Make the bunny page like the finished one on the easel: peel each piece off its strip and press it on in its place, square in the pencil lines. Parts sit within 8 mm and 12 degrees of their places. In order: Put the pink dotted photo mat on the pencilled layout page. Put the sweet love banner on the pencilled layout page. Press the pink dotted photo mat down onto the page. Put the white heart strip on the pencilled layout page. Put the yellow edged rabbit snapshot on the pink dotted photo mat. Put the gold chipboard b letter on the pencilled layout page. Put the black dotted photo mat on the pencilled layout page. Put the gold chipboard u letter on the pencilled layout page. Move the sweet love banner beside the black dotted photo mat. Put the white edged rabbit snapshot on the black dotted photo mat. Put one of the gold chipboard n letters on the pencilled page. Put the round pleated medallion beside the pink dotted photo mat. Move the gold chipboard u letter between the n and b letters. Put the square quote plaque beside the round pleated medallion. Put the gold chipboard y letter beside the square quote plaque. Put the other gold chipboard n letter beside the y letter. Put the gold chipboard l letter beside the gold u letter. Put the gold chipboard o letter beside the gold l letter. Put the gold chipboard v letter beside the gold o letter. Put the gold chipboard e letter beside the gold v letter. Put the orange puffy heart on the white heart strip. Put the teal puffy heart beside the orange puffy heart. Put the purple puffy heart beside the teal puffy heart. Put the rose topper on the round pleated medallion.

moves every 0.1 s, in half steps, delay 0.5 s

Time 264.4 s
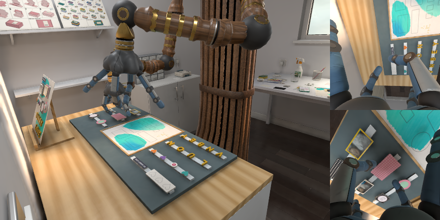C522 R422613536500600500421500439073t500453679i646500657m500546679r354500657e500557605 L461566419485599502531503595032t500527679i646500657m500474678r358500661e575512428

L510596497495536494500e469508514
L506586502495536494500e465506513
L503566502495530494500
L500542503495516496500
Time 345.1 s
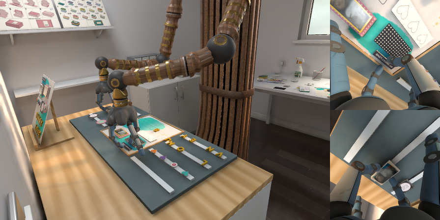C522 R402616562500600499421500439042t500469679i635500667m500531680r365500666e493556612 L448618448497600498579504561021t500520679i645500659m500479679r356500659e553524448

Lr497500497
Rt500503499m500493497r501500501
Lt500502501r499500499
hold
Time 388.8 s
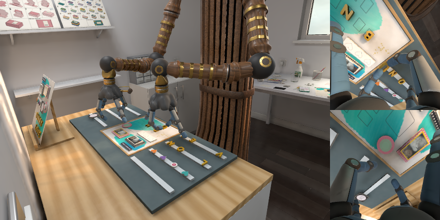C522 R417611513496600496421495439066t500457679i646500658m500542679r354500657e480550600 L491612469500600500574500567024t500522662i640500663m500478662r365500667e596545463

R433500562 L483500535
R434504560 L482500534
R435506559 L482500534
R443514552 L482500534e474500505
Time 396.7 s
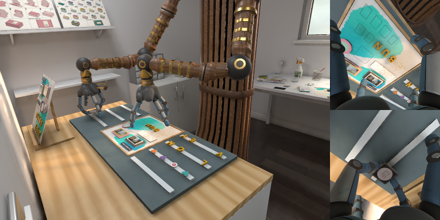C522 R382613543500600500421500439054t500463679i634500666m500537679r366500667e466544608 L476610490500600500580500560179t500597679i645500659m500398680r355500658e580547469

R549498469 L533500480t500493500m500512500e529496492
R549498469 L533498480t500493500m500512500e527496491
R549498469 L533498480t500493500m500512500e529496489
R550500468 L534500478t500492500m500512500e529496489
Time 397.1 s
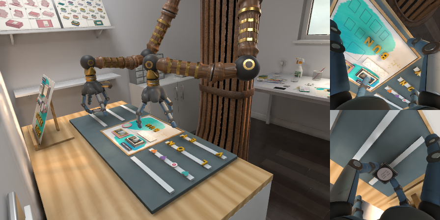C522 R392611536500600500421500439054t500463679i634500666m500537679r366500667e471547606 L484610485500600500579500561159t500591679i645500659m500412679r355500658e587547467

R549500469 L534500478t500492500m500512500e529494489
R549498469 L533498480t500492500m500512500e529492489
R549498469 L533498480t500492500m500512500e527492488
R549500469 L535498481t500489500m500512500e527492488
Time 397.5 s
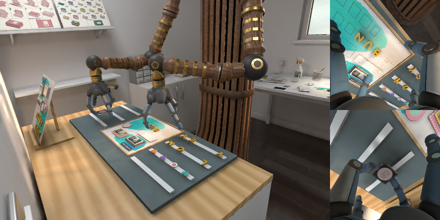C522 R403610529500600500421500439054t500463679i634500666m500537679r366500667e476549604 L490609481500600500579500561136t500582679i645500659m500426679r355500658e595546465

R547498471 L533500483t500488500m500513500e529492489
R547498471 L532502482t500488500m500513500
R549500469 L531502479t500488500m500513500
R549500469 L533502480500498500500t500488500m500513500
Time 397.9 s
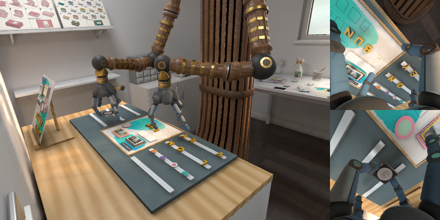C522 R413611522500600501421500439054t500463679i634500666m500537679r366500667e480550602 L497610476500600500579500561112t500572679i645500659m500440679r355500658e602545463

R547500471 L533502480t500488500m500513500
R547498471 L532504482t500488500m500506500
R547498471 L531508483t500488500m500506500
R547500471 L529510482t500487500
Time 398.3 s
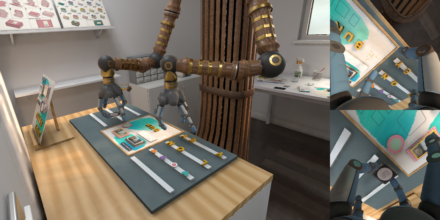C522 R423611515500600501421500439054t500463679i634500666m500537679r366500667e484551600 L504610472500600500579500561082t500558679i645500659m500455679r355500658e609543460

R547502471 L527516485t500494500m500503499
R547502471 L523520487t500498499i499500501m500506498r503500502
R547504471 L515516494t500497500i501500499m500501500r499500499
R547506471 L506510499t500498499i501500499m500502499r499500499
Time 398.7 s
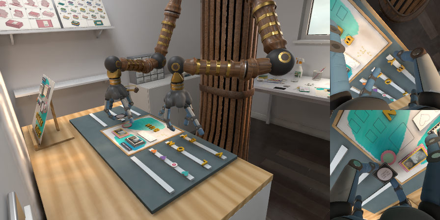C522 R434611508500600501421500439054t500463679i634500666m500537679r366500667e486552598 L511611467500600500579500561054t500542679i645500659m500468679r355500658e616540459

R545512471e496498489 Lt500497499i499500501m500502499r502500502
R541518476498498499500 L500500503t500498500i502500498m500499500r499500499
R527518485 Lt500499500i501500499m500501500r500501500
R513516493 Lt500499500i499500501m500502500r503500503
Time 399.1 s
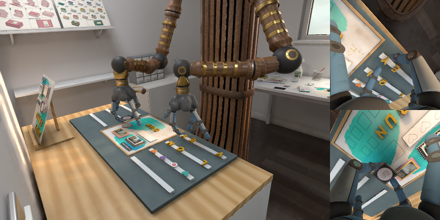C522 R444611501500600501421500439054t500463679i634500666m500537679r366500667e488552595 L517615463500600500579500561041t500534679i645500659m500473678r356500659e621539458

Li498500502m500502499r505500505
R500502503 Li497500502r507500506
R500498503 Lt500499501i503500497m500497501r497500497
hold
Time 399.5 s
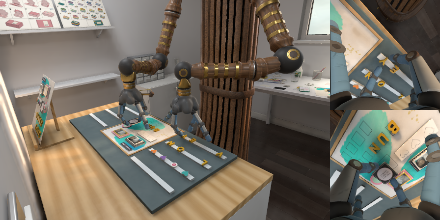C522 R453615495500600501421500439054t500463679i634500666m500537679r366500667e489552593 L517616463500600500579500561037t500530678i644500659m500473678r356500659e621539458

hold
hold
R499500504 L499498504i501500499
R498500506 Lm500499500
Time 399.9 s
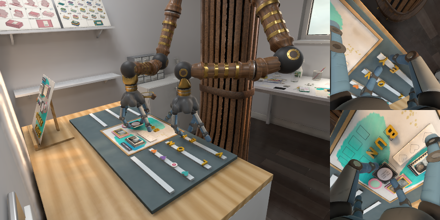C522 R454616494500600500421500439054t500463679i634500666m500537679r366500667e489552593 L517616463500600500579500561034t500530678i641500662m500475677r361500663e621539458

L499498504
hold
hold
hold
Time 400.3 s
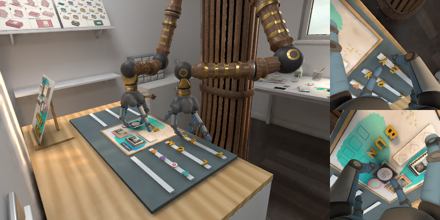C522 R454616494500600500421500439054t500463679i634500666m500537679r366500667e489552593 L517616463500600500579500561037t500529679i645500658m500472679r355500658e621539458

R500498503
hold
hold
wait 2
R500510503 L500510503
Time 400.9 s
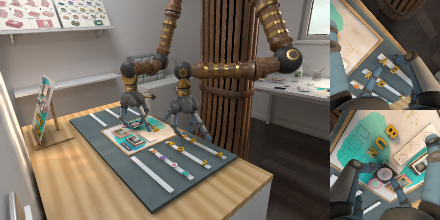C522 R454616495500600500421500439054t500463679i634500666m500537679r366500667e489552593 L516616464500600500579500561037t500529679i646500657m500471679r355500658e620539458

R502520501499502502500 L500520503
R502522501 L500522503
R500518503500500500500 L500516503
R500510503 L500508503
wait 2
Rt500501500m500499500 Lt500494500m500505500
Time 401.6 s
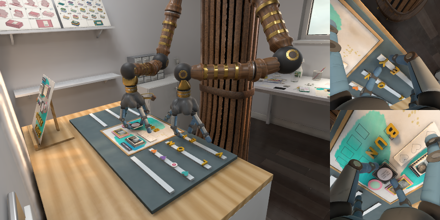C522 R454620495500600500421500439054t500463679i634500666m500537679r366500667e490553593 L516620464500600500579500561037t500529679i646500657m500471679r354500658e620540459

Rt500499500m500499500 Lt500488500m500511500
Rm500501500 Lt500497499i499500501m500504499r501500501
Rt500498500m500502500 Lt500497498i495500505m500505498r505500504
Rt500498500m500503500 Lt500496498i493500506m500505498r507500505
Rt500498500 Li493500506r507500506
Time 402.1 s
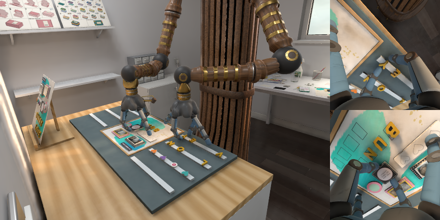C522 R454621495500600500421500439054t500463679i634500666m500537679r366500667e490553593 L516621464500600500579500561035t500528679i646500657m500472679r354500658e620540459

Rt500498500m500503500 Li497500503m500505499
Rt500498500 Li497500502r504500503
R500492503499500502500t500498500 L500496503i499500501r504500503
R500478503496500505500m500502500 L500492503i501500499
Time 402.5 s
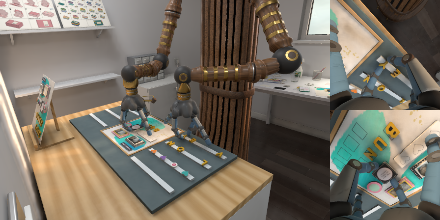C522 R454621495500600500421500439057t500461679i634500666m500538679r366500667e490553593 L516621464500600500579500561024t500522678i644500660m500478678r357500660e620540459

R488476493494500508500t500501500i505500497m500501500r495500496 L500486503
R463488476490500513500t500501500i508500495r492500494 L500482503
R455498470491500511500i508500494m500499500r491500493 L500482503
R469502481495500506500i506500495r493500494 L499484502
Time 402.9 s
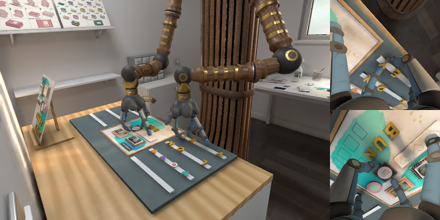C522 R454621495499600500421499439062t500459679i634500666m500541679r366500667e490553593 L516621464500600500579500561022t500520679i635500667m500479679r364500666e620540459

R485506493i505500496 L499488502
R497510500r498500498
R500510503r496500496
hold
